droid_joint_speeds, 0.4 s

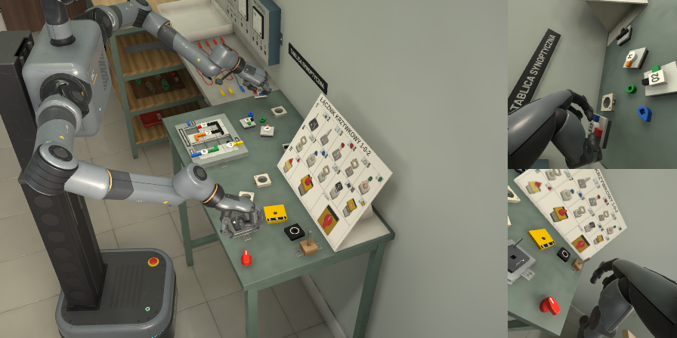R joints 40 101 -75 122 17 -34 66, 541 -402 142, 17 -31 -93, 97 22 10, 39, tips 17 8 116, 27 84 117, 6 44 75, -13 40 67. L joints 26 73 -55 101 15 -34 40, 619 370 70, 26 36 -90, -91 41 -10, 10, tips 17 -28 107, 25 -64 109, 6 -44 66, -13 -42 59. Torso joints 769. Camera 538 -1415 1292, 2 74 -67, 100 -4 -1

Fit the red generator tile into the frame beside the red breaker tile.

[0.00, 0.00, 0.00, 0.00, 0.00, 0.00, 0.00, 0.60, 0.000, 0.000, 0.000, 0.000, 0.000, 0.000, 0.000, 0.000, 0.000, 0.000, 0.000, 0.000, 0.02, 0.36, -0.20, 0.21, 0.24, 0.65, -0.46, 0.93, 0.002, -0.001, 0.002, 0.000, -0.002, 0.002, 0.000, 0.000, 0.000, 0.000, 0.000, 0.000, 0.000]
